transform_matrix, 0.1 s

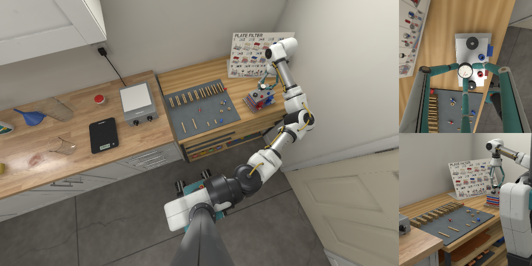R 525 -664 142, 0 0 -100, -91 41 0, 38, tips 0 -25 200, 22 13 199, -22 12 200. Base. Camera 71 -32 973, 34 -13 -93, -36 -93 -1
matrix: -0.413 -0.911 -0.001 0.525 -0.911 0.413 -0.001 -0.664 0.001 0.001 -1.000 0.142; gripper: 0.038; thumb: 0.000 -0.025 0.200; index: 0.022 0.013 0.199; middle: -0.022 0.012 0.200
base: 0.000 0.000 0.000

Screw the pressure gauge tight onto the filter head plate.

matrix: -0.828 -0.561 -0.003 0.525 -0.561 0.828 0.001 -0.664 0.002 0.002 -1.000 0.142; gripper: 0.020; thumb: 0.000 -0.017 0.197; index: 0.014 0.008 0.196; middle: -0.013 0.007 0.197
